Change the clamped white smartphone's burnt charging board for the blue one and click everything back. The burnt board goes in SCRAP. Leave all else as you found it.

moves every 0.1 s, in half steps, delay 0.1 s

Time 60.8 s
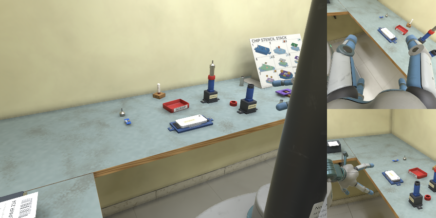C525 R598580416424555536562541567160t500407658i593500658m500593658r407500658e623515347

hold
B505500500
B518500500
B529500500
B531500500
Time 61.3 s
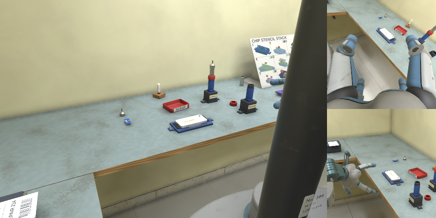C525 R596580420424555536562541567160t500407658i593500658m500593658r407500658e622515350

B522500500
hold
hold
hold
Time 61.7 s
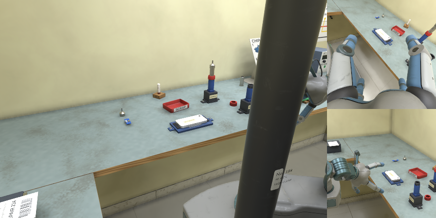C525 R594580428424555536562542567160t500407658i593500658m500593658r407500658e619515359

hold
hold
hold
Ri502500499r498500499
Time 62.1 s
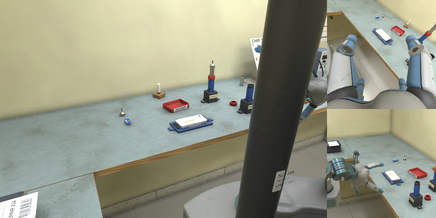C525 R594580428424555536562542567160t500407658i593500658m500593658r407500658e619515359

Ri509500496r491500496
Ri515500492r485500492
Ri524500485r476500485
Ri517500489
Ri514500490r486500490
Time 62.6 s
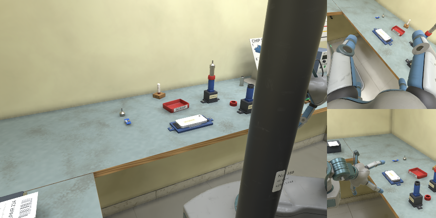C525 R594580428424555536562542567160t500407658i611500648m500593658r389500648e619515359

Ri508500494r493500494
Rr495500496
Ri505500496
R491502505t500511500m500490500r496500497
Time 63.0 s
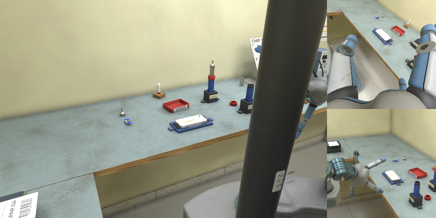C525 R594580428424555536562542567160t500407658i621500641m500593658r379500640e619515359

R471504514500496498500t500512500m500488500
R452506522497490492500t500511500m500489500
R443506529494480487500t500510499m500490499
R443506529494474483500t500511500m500489500
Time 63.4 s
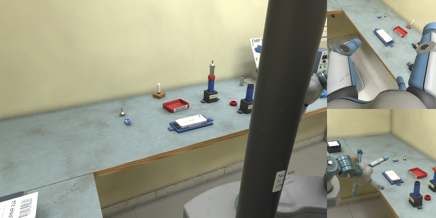C525 R587581431425558531560540569143t500419658i624500638m500582658r375500637e617515361

R447506529493470479500t500511500m500489500
R451504524495470476500t500512500m500489500
R453504524497470478500t500511500m500489500
R453504524497468478500t500511500m500489500
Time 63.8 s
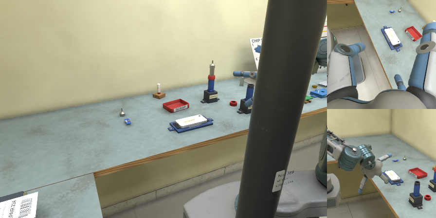C525 R576583436430570512549535580116t500434658i624500638m500569658r375500637e612514371

R453506524497468478500t500512500m500489500
R451506524499470478500t500512500m500489500
R452504522501470478500t500512500m500489500
R453504524503470477500t500512500m500488500
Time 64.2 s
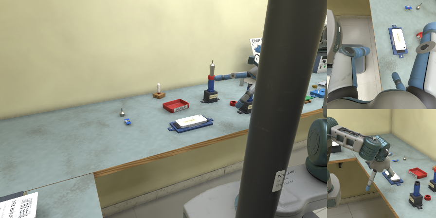C525 R566584441441581496534529589089t500448658i624500638m500556658r375500637e607515383

R453506524505470477500t500505500m500488500
R450506522505468477500t500506500m500489500
R450506522507468479500m500494500
R452506522507470479500t500504499m500495499r501500501
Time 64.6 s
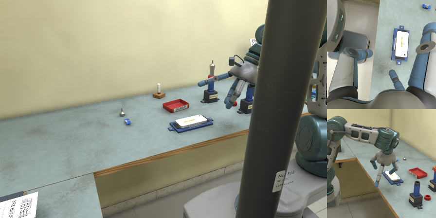C525 R556585446458590487517522596067t500457658i624500638m500543658r375500637e600516393

R454506520509470479500t500513496i496500504m500482494r505500504
R452506520511470478500t500501500i501500500m500498500r500500501e463512529
R450508520512470480500t500498501e463514525
R452508522512470482500
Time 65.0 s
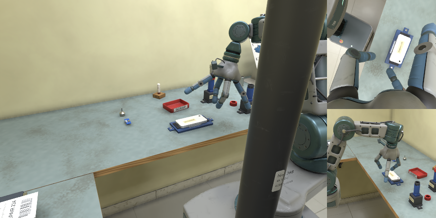C525 R547587450476596486497514599051t500464656i623500639m500534656r377500639e591517401

R452510522514470482500
R454512522516470482500m500502500
R454514520518470484500
R450518522516472486500
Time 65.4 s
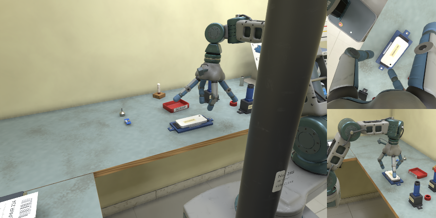C525 R537590455491599491476507597061t500460658i624500638m500540658r376500638e583521404

R448526521515476488500e448584500
R456532518511482493500
R473534511508490497500
R489526507
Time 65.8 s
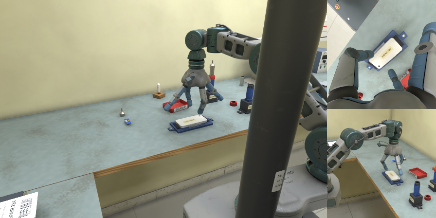C525 R528596459500600499461501592061t500460658i624500638m500540657r376500638e573536405

R496518502
R500510500
hold
hold
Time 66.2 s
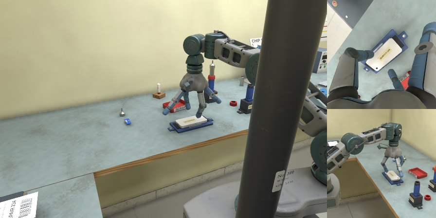C525 R527599460500600500461500592061t500460658i624500638m500540657r376500638e571543405

hold
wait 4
R494512501t500505500m500495500
R490524499
R490528499t500505500m500495500
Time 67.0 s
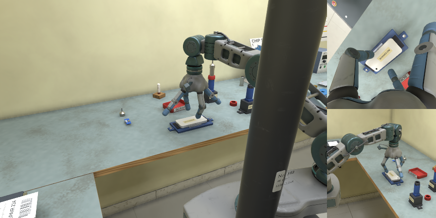C525 R526601460500600500461500592057t500462658i624500638m500539657r376500638e571543405

R494526499t500505500m500495500
R498522500t500505500m500495500
R500518500t500505500m500495500
R500512500t500505500m500495500
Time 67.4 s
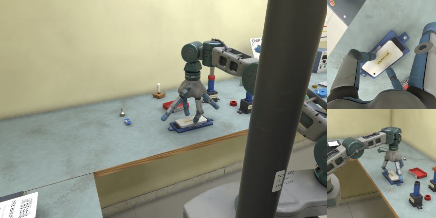C525 R525606459500600500461500592045t500468658i624500638m500533657r376500638e570549405

R500508500t500505500m500495500
Rt500505500m500495500
Rt500506500m500495500
Rt500501500m500499500
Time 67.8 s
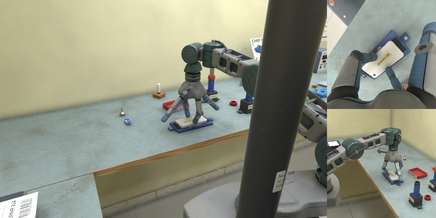C525 R525607459500600500461500592038t500472658i624500638m500529658r376500638e570550405

Rt500517492i498500502m500476488r502500502
Rt500531481i495500504m500455469r505500504
Rt500542470i493500506m500444450r507500506
Ri493500506r507500506
R498506502500500498500i493500505r507500505
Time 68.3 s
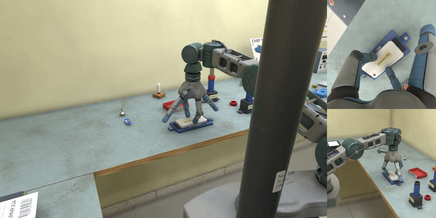C525 R525607459499600500461500592037t500472658i619500642m500528658r381500642e570550405

Ri493500505r507500505
Ri493500505r507500505
Ri493500505r507500505
Ri493500505r507500505
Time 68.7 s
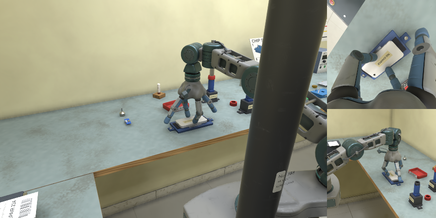C525 R525607459500600500461500592037t500472658i611500648m500528658r389500648e569551405

Ri493500504r507500504
hold
hold
R500498502i497500502r503500502
R498490500i496500502r504500502
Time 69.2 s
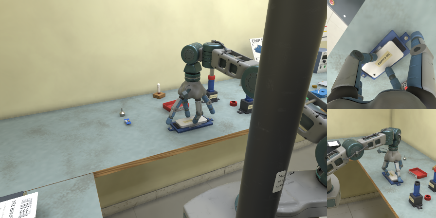C525 R525607459500600500461500592037t500472658i603500653m500528658r397500653e569551405

R498478498
R491468491t500541471i499500500r501500500
R468474472i498500500r502500500
R445482446
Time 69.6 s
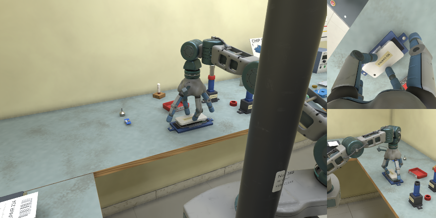C525 R524603459500600500461500592037t500472657i600500655m500529658r400500655e569547405

R429490428i497500501r503500501
R422496425
R420502423
R422510423
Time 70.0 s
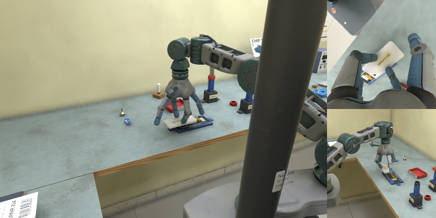C525 R510600445500600500461500592037t500473657i598500655m500529658r402500655e563545398

R429522430
R440534441e468526488
R463540462e480530500
R484538482e491530505
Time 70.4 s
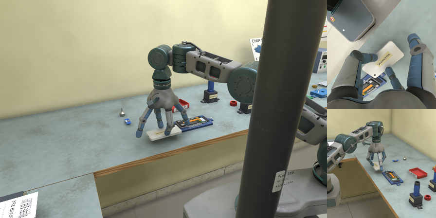C525 R495605430501600500461500592037t500473657i597500656m500529658r403500656e554549393

R496528497e497520506
R500516500e499512508
R500506502
hold
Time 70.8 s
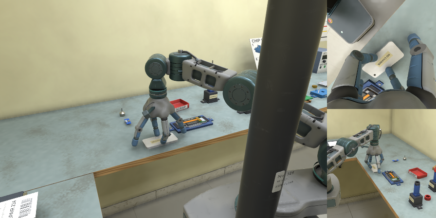C525 R493610428500600500461500592037t500473657i597500656m500529658r403500656e553554394

R502506500498500500500
hold
hold
R500502502t500540473i501500500m500444451r499500500
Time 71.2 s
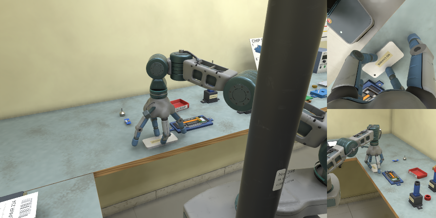C525 R493610428500600500461499592037t500473657i597500656m500529658r403500656e553554394

R500498502t500529482i507500497m500454467r493500497
Rt500506495i515500492m500484490r485500492
Rt500488500i518500489m500509498r482500489
Rt500485501i514500491m500513499
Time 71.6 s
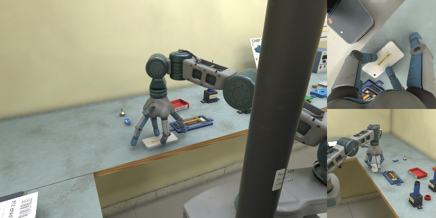C525 R493610428500600500461500592038t500472656i603500653m500529658r397500653e553554395

Rt500484502i514500490m500517501r486500490
Rt500493501i510500491m500510501r490500491
Rt500502501m500499501
R502490502t500505500
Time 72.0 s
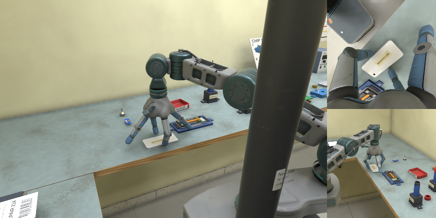C525 R493610428500600500461500592067t500456657i620500641m500542657r380500641e553553395

R505476505t500505500
R521470526t500505500m500495500
R540476549t500508498i499500500m500490497r501500500
R557486572t500502500i500500499m500498500r500500499
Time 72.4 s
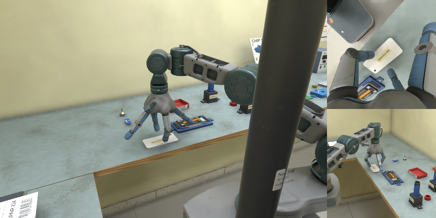C525 R495606430500600500461500592056t500462658i624500638m500538658r376500638e555549396

R562492581
R562502581t500498501i501500499m500502501r499500499
R558508575i500500501r500500501
R543514555i501500500r499500500
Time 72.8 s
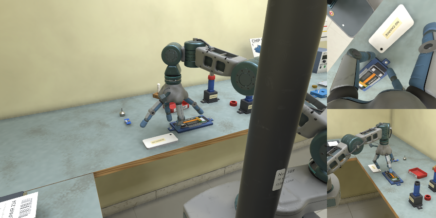C525 R507604447500600499461500592051t500465658i624500638m500535657r376500638e561547404

R524520531
R510520513
R502516504
R500508500
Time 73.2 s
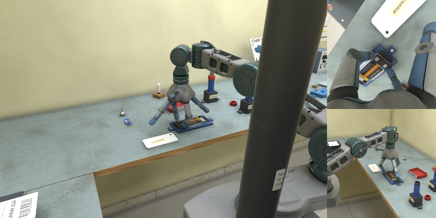C525 R514608455500600499461501592051t500465658i625500638m500535657r375500638e564551408

hold
hold
Rt500505500m500495500
hold
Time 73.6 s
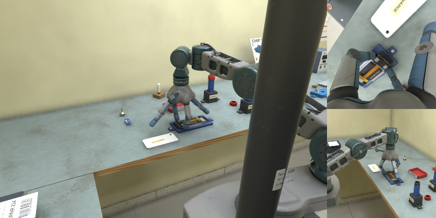C525 R514609455500600500461500592051t500465658i625500638m500535657r375500638e564552408

Rt500506500
Rt500504498m500496498
Rt500520490i497500503m500471485r503500503
R500500500t500534480i494500505m500452467r506500505
Rt500540474i493500506m500445455r507500506
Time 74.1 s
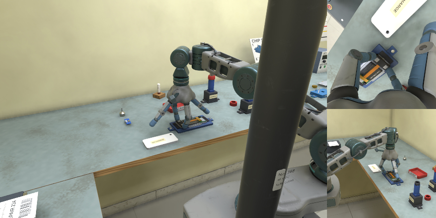C525 R514609455500600500461500592043t500469657i624500638m500531657r376500638e564552408

Rt500532479i493500506m500454462r507500506
Rt500533479i493500505m500453461r507500505
Rt500533478i493500505m500452460r507500505
Ri493500505r507500505
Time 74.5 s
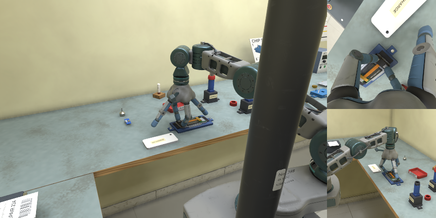C525 R514608455500600500461500592031t500475654i616500645m500524654r384500645e564552408

Ri493500505r507500505
Ri493500505r507500505
Ri493500504r507500504
hold
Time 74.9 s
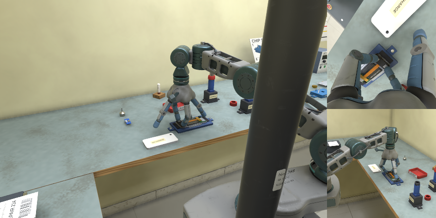C525 R514608455500600500461500592031t500475654i608500651m500524654r392500651e564552408

hold
R502498500i497500501r503500501
R500488502i496500502r504500502
R492476513
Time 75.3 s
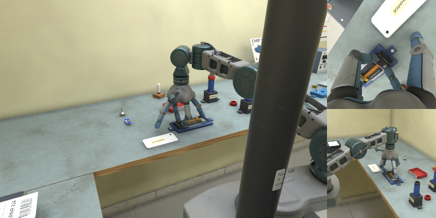C525 R514608455500600500461500592030t500475654i602500654m500524655r398500654e564552408

R479470529i496500502r504500502
R460480555
R445492577
R440512586
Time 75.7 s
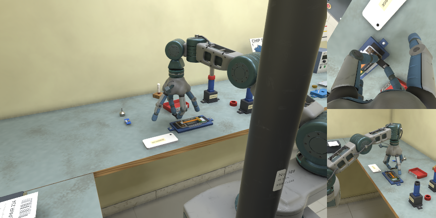C525 R508603463500600499461501592030t500475654i598500656m500524655r402500656e561546415

R443530578
R464538551
R483538524
R497528508
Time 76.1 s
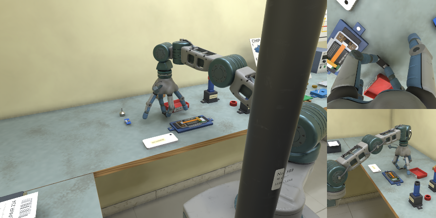C525 R498609477500600499461501592030t500475654i598500656m500524655r402500656e550550428

R500518502
hold
hold
R500500500m500453460
